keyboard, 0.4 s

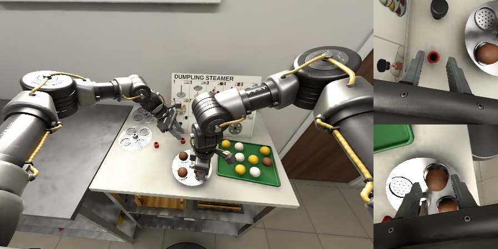R 57 517 278, 1 100 0, -20 1 -98, 50. L -31 521 467, 56 82 -13, -21 -1 -98, 38. Base. Camera 583, 0 70 71, 100 0 0

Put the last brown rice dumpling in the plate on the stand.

R> d62 r34 w14 q10
